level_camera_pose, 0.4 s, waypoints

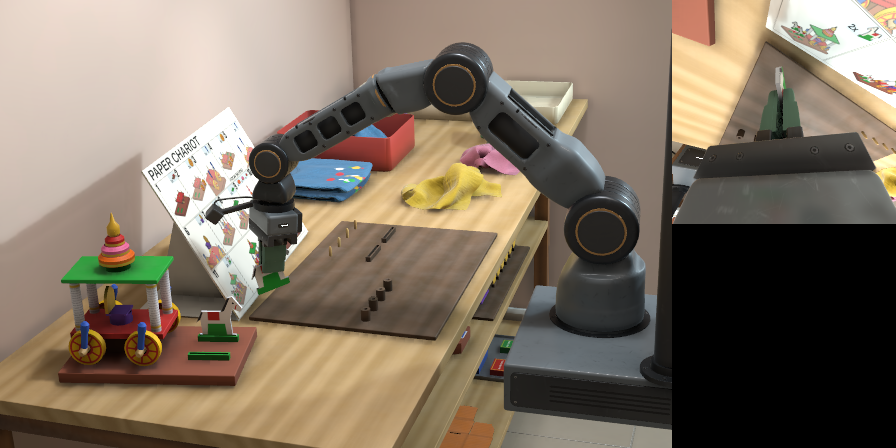R -147 726 1774, -9 100 -1, -40 -3 92, 4. Base. Camera 815, -2 35 94, 100 5 0
R463681694491600499460497592004 B500500500

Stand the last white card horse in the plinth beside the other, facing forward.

R469676656480598503499497600005
